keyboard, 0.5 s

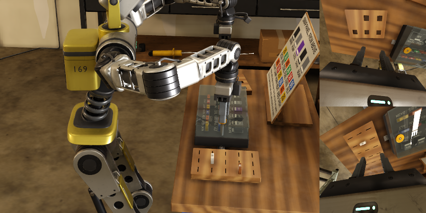R 193 746 1395, 0 100 0, 29 0 96, 42. L 252 746 1926, 0 100 0, -13 0 -99, 42. Base. Camera 913, 0 46 89, 100 0 0

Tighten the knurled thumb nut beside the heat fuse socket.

R> a7 s74 q36 L> d6 w52 q1
